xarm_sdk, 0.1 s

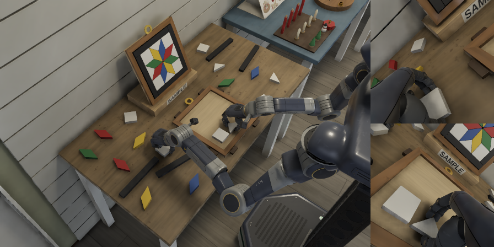R 461 0 25, 1 0 -100, 100 2 1, 33, tips 15 22 125, 24 69 126, 6 71 126, -10 42 58, -22 41 52. L 624 259 17, 0 0 -100, -100 7 0, 52, tips 15 -12 125, 24 -79 125, 6 -79 125, -10 -40 66, -22 -39 59. Base. Camera 63 823 1243, 37 -47 -80, -78 -62 0
right.set_servo_cartesian([461.5, -0.2, 25.2, 179.5, 0.2, 91.1])
right.set_gripper_position(288)
right.move_thumb(14.9, 22.1, 124.5)
right.move_index(24.1, 68.7, 126.0)
right.move_middle(5.9, 70.5, 125.7)
right.move_ring(-10.0, 41.6, 57.8)
right.move_little(-21.7, 41.1, 52.4)
left.set_servo_cartesian([624.2, 258.9, 17.1, 179.8, 0.0, -94.3])
left.set_gripper_position(457)
left.move_thumb(15.2, -12.2, 124.5)
left.move_index(23.6, -78.8, 125.5)
left.move_middle(5.8, -78.9, 125.4)
left.move_ring(-9.7, -40.1, 66.2)
left.move_little(-21.6, -39.0, 59.5)
base.move(0.0, 0.0, 0.0)

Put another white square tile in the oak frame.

right.set_servo_cartesian([461.6, -0.2, 29.7, 179.5, 0.2, 91.1])
right.set_gripper_position(381)
right.move_thumb(14.9, 18.1, 124.5)
right.move_index(24.1, 76.5, 126.0)
right.move_middle(5.8, 76.1, 125.7)
right.move_ring(-10.0, 41.6, 59.8)
right.move_little(-20.7, 39.1, 55.4)
left.set_servo_cartesian([624.1, 259.0, 17.1, 179.8, 0.0, -94.2])
left.set_gripper_position(323)
left.move_thumb(15.2, -15.2, 124.5)
left.move_index(23.6, -77.8, 125.5)
left.move_middle(5.8, -77.9, 125.4)
left.move_ring(-9.7, -40.0, 65.9)
left.move_little(-21.4, -38.9, 59.5)
